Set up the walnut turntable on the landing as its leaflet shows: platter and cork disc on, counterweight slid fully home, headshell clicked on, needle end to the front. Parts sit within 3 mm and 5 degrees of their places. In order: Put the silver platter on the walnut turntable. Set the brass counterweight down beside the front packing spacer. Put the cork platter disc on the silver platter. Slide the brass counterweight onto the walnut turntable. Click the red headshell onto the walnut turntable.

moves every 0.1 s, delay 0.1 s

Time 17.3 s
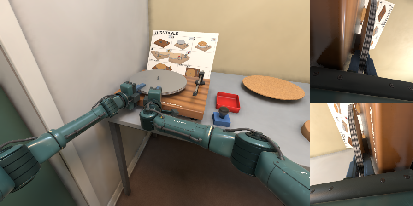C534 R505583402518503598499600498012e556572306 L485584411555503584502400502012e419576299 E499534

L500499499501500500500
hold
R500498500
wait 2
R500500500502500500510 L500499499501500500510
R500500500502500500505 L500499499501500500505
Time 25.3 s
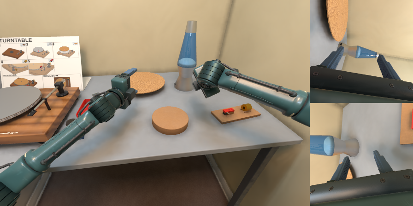C534 R552574392522560577542566437060e596549301 L478567392532503595506400501086e410587288 E499534

R537505494487507489500 L495509511497497500500
R537506493487507490500 L496509511497497499500
R538506493486507490500 L496510512497497499500
R538506492486507490500 L496511512497498500500
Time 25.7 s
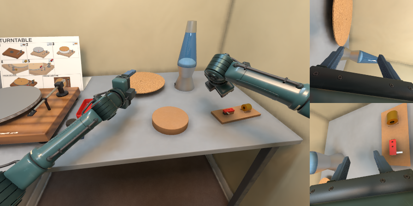C534 R567576390537568563544547423060e597546300 L476570396529506596505400505086e412587290 E499534

R536506491486508490500 L496512511497498500500
R536506491487509491500 L496513511497497499500
R536507490487509491500 L496514511497497499500
R535507489487509491500 L496515511497497500500
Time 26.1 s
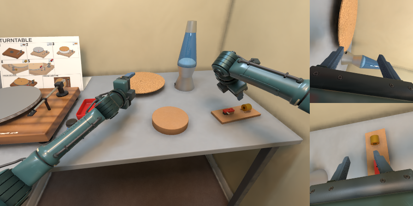C534 R585579386555573540538521410060e596544301 L474576401524511596504401510086e415587291 E499534

R533506490488508492500 L496514510497498500500
R526505492490507494500 L497511508498498499500
R517503495494505496500 L499508505
R507501497497502498500 L499504502499499500500
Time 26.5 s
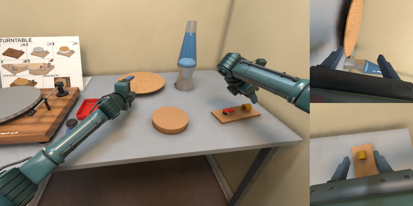C534 R596582382566572523530503405060e594544302 L473581405522514597503401514086e418587292 E499534

hold
R500500500
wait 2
L500500500
hold
R499500501 L499500500
hold
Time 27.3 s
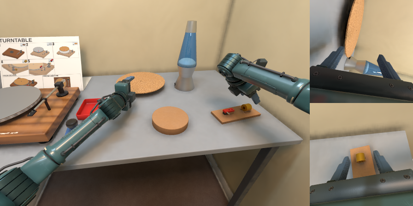C534 R598582381567571520528500404060e594544303 L472582405521515597503401515086e419587292 E499534

hold
hold
R499505502 L498503508
R498510504 L496507516
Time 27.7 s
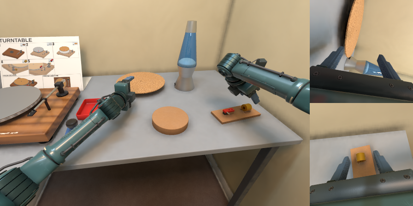C534 R598582382567571520528500404060e593544303 L472582406521515597503401515086e418587292 E499534

R500517506 L496512523499501500500
R504521506e494506504 L497515527499500501500
R507521506 L500514526
R509519504 L504510522500500500500
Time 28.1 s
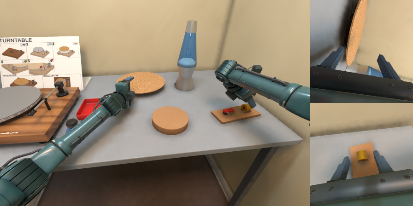C534 R599589384567571519528500404060e591546304 L470588416521516596504401516086e423584296 E499534

R508516502 L504505519
R507512502 L504504517
R505509502 L503502514
R503506501 L503501510
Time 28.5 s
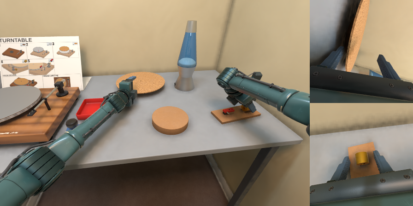C534 R602595385567571520528500404060e590549304 L472590423521516596504401515086e432579301 E499534

R502503500 L501501505
hold
R500500500
R499500500500500500460 L500500500500500500460
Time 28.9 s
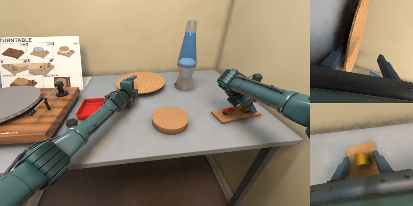C534 R603597385567571520528500404060e590550304 L473591426521516596504401516086e436577302 E499534

R499500500500500500460 L500500500500500500460
R500500500500500500460 L500500500500500500460
R500500500500500500460 L500500500500500500460
R500500500500500500460 L500500500500500500460
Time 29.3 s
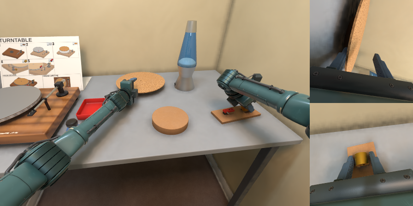C534 R603597385567571520528500404035e590550304 L473591426521516596504401516058e436577302 E499534

L500500500500500500460
L500500500500500500460
L500500500500500500465
hold
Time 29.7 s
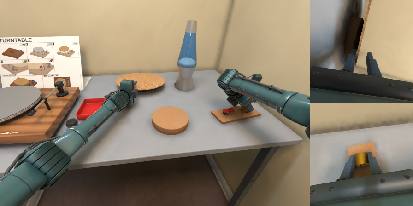C534 R603597385567571520528500404031e590550304 L473591426521516596504401516022e436577302 E499534

hold
hold
hold
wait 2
R500493500 L501495500502500500500
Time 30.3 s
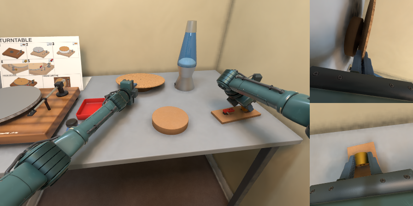C534 R603597385567571520528500404031e590550304 L472591426521516596504401515004e436577302 E499534

R500486500 L500488500505500499500
R500477500 L499479497509500498500
R500474500 L495474492510498498500
R500479500 L487474480508495498500
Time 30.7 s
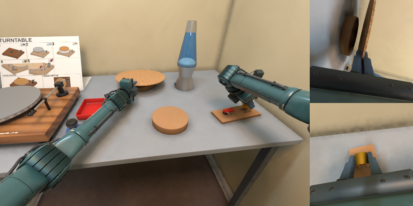C534 R603592385567572520528500404031e591548304 L473586426521509597502400509004e437579301 E499534

R501488499 L478476469505492499500
L472479462503491500500
R500498500 L470480459501491500500
L468482458501491499500
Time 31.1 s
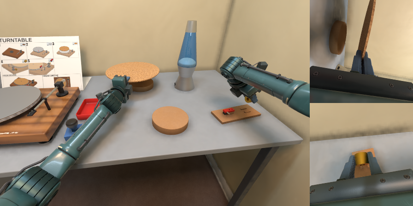C534 R603586385567572520528500404031e591545304 L465576414511501599501400501004e428590293 E499534

L466484459501490499500
L463486461500490500500
L461487462500491500500
L459488463501491500500
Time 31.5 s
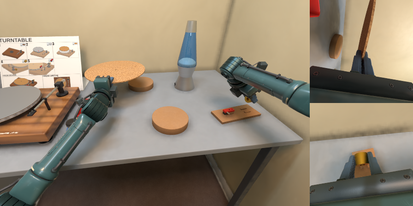C534 R603586385567572520528500404031e591545304 L450569396497501600500400501004e416597282 E499534

L458490465501491500500
L456492467500492500500
L454494468500492500500
L453497469500492500500
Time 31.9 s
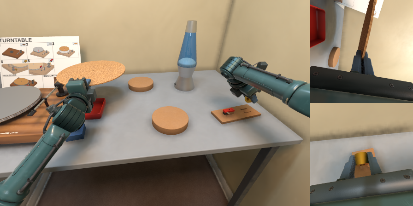C534 R603586385567572520528500404031e591545304 L432564380484501599500400501004e405599271 E499534

L453499471500493500500
L451500473500493500500
L450502474500493500500
L450504475500494499500
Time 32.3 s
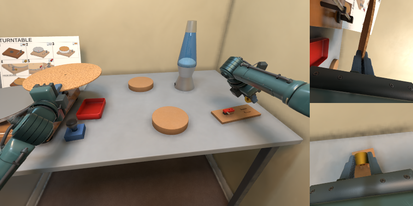C534 R603586385567572520528500404031e591545304 L411562367474500596500400501004e392598258 E499534

L449505476500494500500
L449507478500494500500
L449509480501495500500
L449510481501495500500
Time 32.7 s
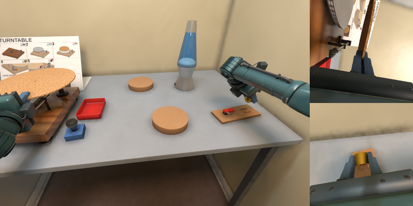C534 R603586385567572520528500404031e591545304 L392564358467501594500400501004e383593241 E499534

L449511482500495500500
L450512483500496500500
L453513485500496500500
L463511488
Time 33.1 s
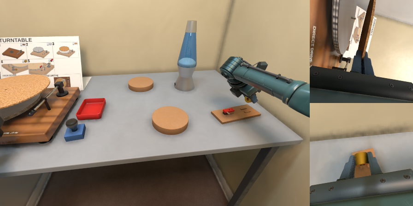C534 R603586385567572520528500404031e591545304 L367569349460500592499400500004e379589227 E499534

L476507492500498500500
L488503496
hold
hold
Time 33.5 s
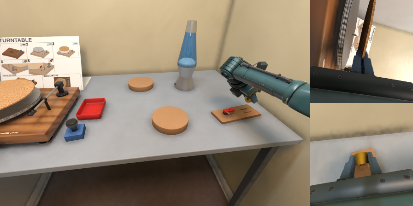C534 R603586385567572520528500404031e591545304 L356572345458501591499400500004e379588222 E499534

L500500500
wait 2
E509500
E533500
E564500
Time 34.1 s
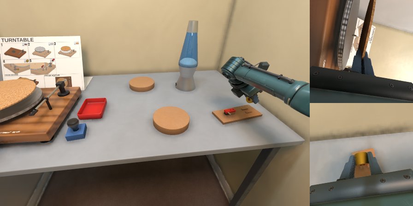C534 R606586383567572518526500403031e593545302 L358573348459501591499400500004e379589225 E500534

E587500
E592500
E573500
hold
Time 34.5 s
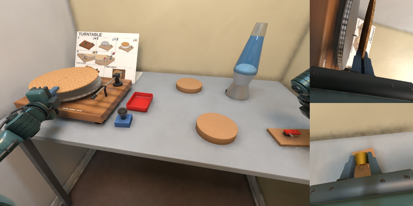C534 R652586338570572494492500400031e612545266 L407573389493501600499400501004e385589265 E520534

hold
hold
hold
hold
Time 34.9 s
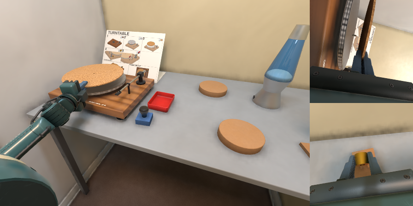C534 R662586322569572487482500402031e615545254 L424572397503501600500400501004e390589277 E526534

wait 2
L499501507
L499503513501500501500
L499503516
L499503514
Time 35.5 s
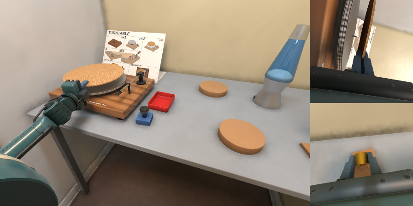C534 R662586322569572487482500402031e615545254 L424573400503500600500400500004e390589279 E526534

L499501508
hold
hold
hold
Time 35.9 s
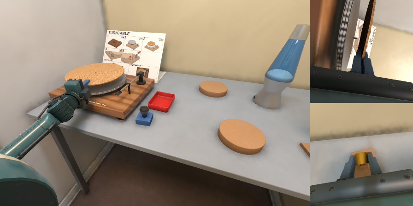C534 R662586322569572487482500402031e615545254 L423574404503500600500400500004e391589282 E526534

L500500500
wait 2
L500501500499500501500
L500502500498500501500
L500502500
L500502500498500500500
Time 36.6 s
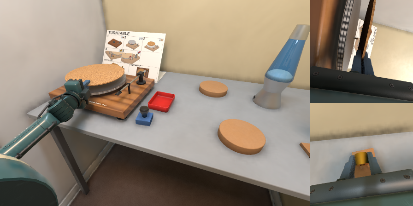C534 R662586322569572487482500402031e615545254 L423575404503502600501400502004e391587282 E526534

L500504500
L500506500499500500500
L500508500499500500500
L500507500499500500500
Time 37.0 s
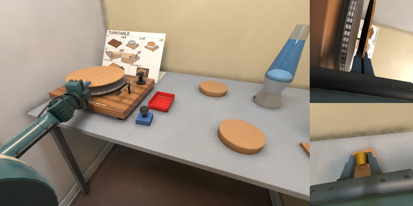C534 R662586322569572487482500402031e615545254 L423576404503504600501400504004e390587282 E526534

L500506500
L500507500
L500505499
hold
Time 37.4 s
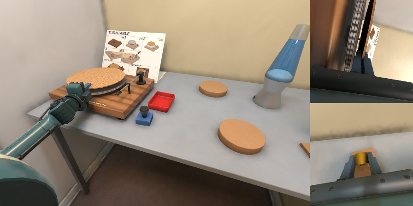C534 R662586322569572487482500402031e615545254 L423578404503504600501400504004e391588282 E526534

hold
L500501499499500500510
hold
hold
